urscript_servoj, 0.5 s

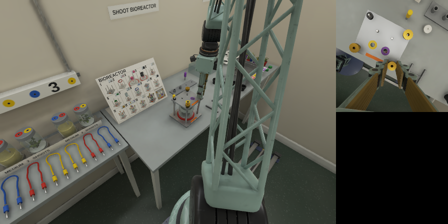R joints 49 27 118 0 34 110, 456 -480 187, 0 0 -100, 37 -93 0, 25. Torso joints 154. Base. Camera 41 155 738, 54 -48 -69, -67 -74 0
servoj([0.8466, 0.4793, 2.0638, 0.0026, 0.5986, 1.9137])
rq_move(218)
set_torso([0.154])
set_base([0.000, 0.000, 0.0000])

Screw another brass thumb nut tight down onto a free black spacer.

servoj([0.8463, 0.4790, 2.0647, 0.0018, 0.5970, 2.7164])
rq_move(222)
